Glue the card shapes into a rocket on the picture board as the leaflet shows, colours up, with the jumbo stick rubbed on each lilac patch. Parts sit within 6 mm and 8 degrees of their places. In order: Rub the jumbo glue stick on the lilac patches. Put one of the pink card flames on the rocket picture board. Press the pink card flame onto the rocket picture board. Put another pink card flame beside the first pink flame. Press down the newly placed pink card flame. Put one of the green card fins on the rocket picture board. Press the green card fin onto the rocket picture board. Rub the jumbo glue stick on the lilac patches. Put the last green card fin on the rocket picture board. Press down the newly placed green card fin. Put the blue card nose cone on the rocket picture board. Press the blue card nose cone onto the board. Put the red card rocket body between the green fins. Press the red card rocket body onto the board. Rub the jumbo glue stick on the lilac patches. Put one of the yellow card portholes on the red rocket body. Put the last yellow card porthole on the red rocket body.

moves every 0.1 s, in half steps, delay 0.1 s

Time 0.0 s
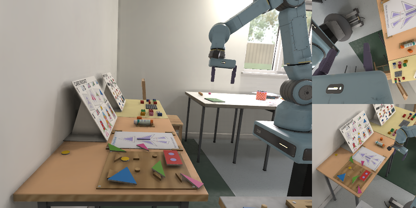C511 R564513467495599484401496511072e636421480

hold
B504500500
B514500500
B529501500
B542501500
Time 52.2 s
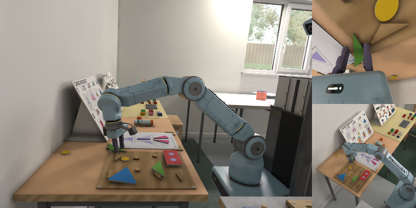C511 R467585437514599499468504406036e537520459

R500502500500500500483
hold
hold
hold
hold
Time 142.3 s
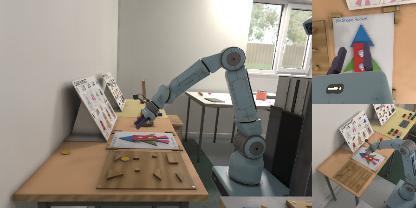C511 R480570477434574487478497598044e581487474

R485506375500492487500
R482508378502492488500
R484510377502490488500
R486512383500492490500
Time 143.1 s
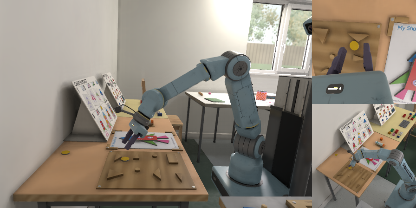C511 R474574430447583482467500595044e574495446

R499506489
hold
hold
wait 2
R501508498501500498496
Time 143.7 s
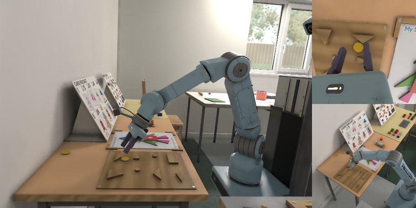C511 R474575427447583482467500594044e573496444

R503516497
R501522496
R503522497498498499500
R504522495
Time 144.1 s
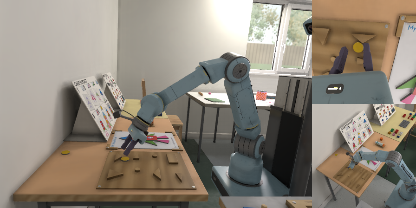C511 R474578427448583482467500594040e572497443

R503520497
R501520496
R500518500
R500512500
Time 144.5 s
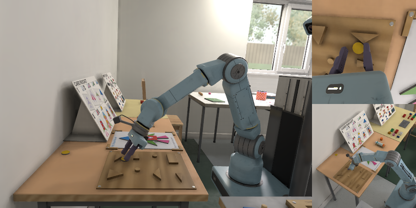C511 R475583426448583481466500594040e570498443

R501506498
R501504498
hold
R500500500
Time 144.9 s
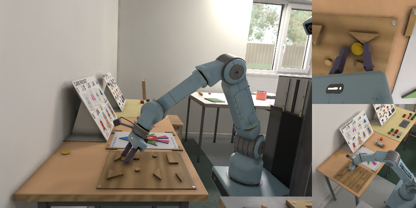C511 R475585426448583481466500594040e569498443

hold
hold
R500500500501500498484
hold
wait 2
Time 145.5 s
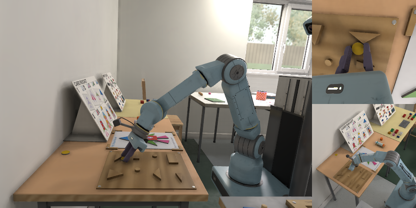C511 R475585426449584482466500594029e569498443

hold
R500500500499500502493
R500496500499500502504
R500488500
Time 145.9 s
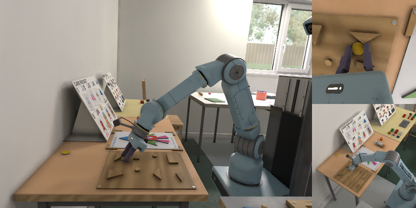C511 R475585426448584481466500594028e569498443

R502478504
R504468511
R512462530
R520462555
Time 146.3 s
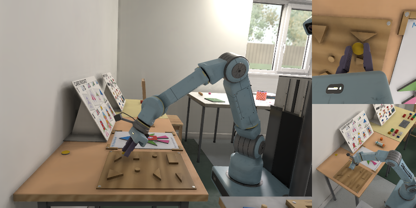C511 R476578429448583481466500594028e573496445

R530466581
R537476594502500501500
R541484602
R541492602
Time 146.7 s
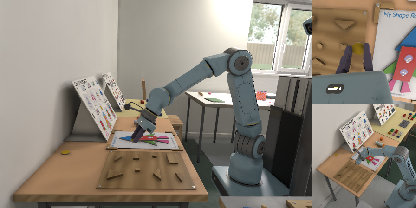C511 R482573445447583481466500594028e579491454

R541498605
R541504605500500500500
R538510597
R533514583
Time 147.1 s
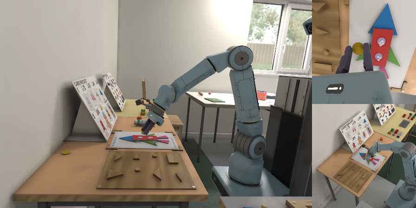C511 R491573468447583481466499594028e586486467

R526518564
R515520542
R508516522
R504508508
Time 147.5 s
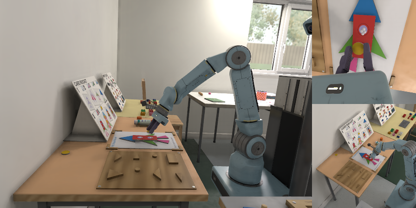C511 R496576480447583481466499594028e587486472

hold
R500500500
hold
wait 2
R500508500
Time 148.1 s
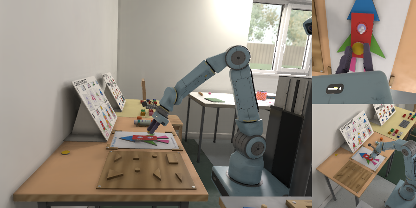C511 R496577481447583482466499594028e586486473

R499516502
R499518502
R498516499
R498514499
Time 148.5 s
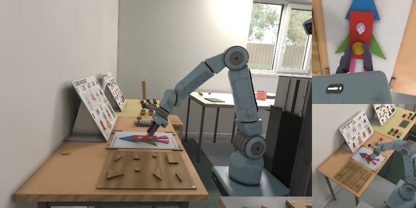C511 R496579481447583482466499594028e584486473

R500514500
R502510501
R500506500
hold
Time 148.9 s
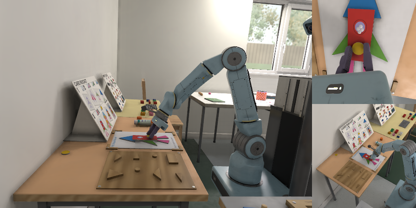C511 R496582481447583482466499594028e583487473

hold
hold
R500502500500500500512
hold
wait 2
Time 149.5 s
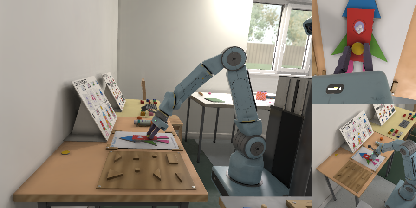C511 R496582481447583482466499594036e582487473

hold
hold
R500496500
R499488502
R493478499
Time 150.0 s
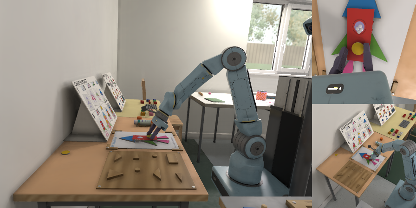C511 R496582481447583481466500594041e583487473

R481470492
R462468480500502503500
R438470466501506506500
R417476454499508507500
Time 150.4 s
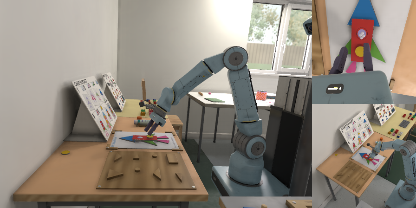C511 R492576479446582482467499594041e583487471

R403480448500510510500
R397486443498510512500
R397490440497512513500
R394494443497512513500
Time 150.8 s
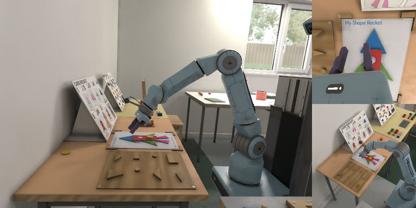C511 R472572468440579485473498596041e572492463

R393496442497512513500
R394498441497512513500
R395500439497510513500
R397504443497510513500
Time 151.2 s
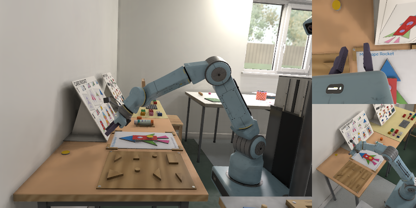C511 R449571455433573489483498598041e558503451

R394508443497510513500
R402510447497508513500
R414514454497508510500
R434514465
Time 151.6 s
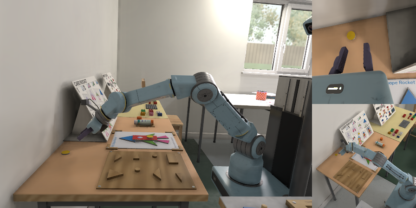C511 R427572443426567493490499599041e544520440

R456518475499502504500
R476512491
R490506497
hold
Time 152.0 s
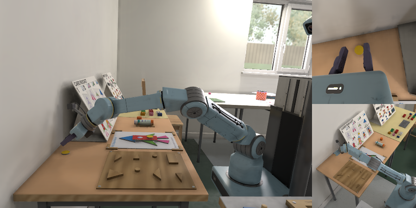C511 R417576437424565494492500600041e537532436

hold
hold
hold
R500510500
R501518498
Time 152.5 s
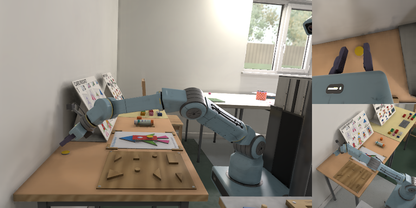C511 R417576437424564494492500600041e536532436

R501524496
R502526494501500498500
R503526497
R503520497
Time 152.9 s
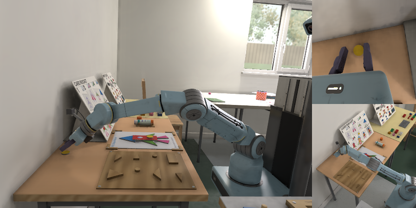C511 R417581436424565494492500600041e536534436

R501518498
R500518497
R500514500
R501508498498500499500
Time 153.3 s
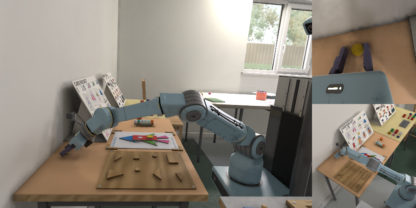C511 R417585435424565495492499600041e536535435

hold
hold
hold
R501502498500500500484
hold
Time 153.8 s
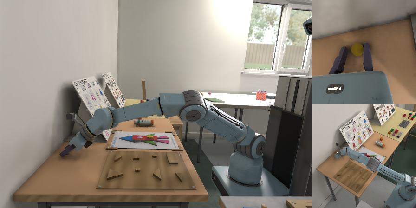C511 R417585435424565494493500600040e535535435

hold
R499502504
hold
hold
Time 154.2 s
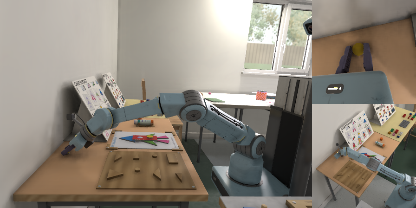C511 R417585435424565494492501600029e535535435

R499496502503500500493
R499486502502500501504
R503474503
R512464507500498500500
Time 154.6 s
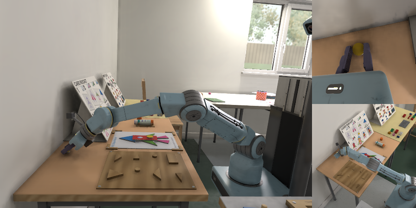C511 R417583436424565494492500600028e536535435

R531462522500494497500e524444527
R556462539500486497500
R577466554501478496500
R593476559502470494500
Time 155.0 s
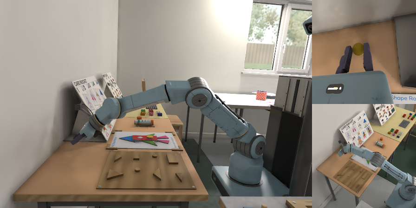C511 R426576442425565489485500599028e541523441

R600484564499466494500
R600488564500466497500
R601492563500466497500
R601498560498464499500
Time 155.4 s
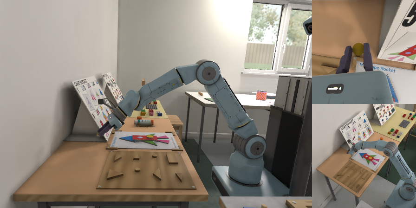C511 R450572457432567470459499591028e557500471

R600502564499464502500
R601504566497464503500
R596508562496468505500
R587512557496472505500
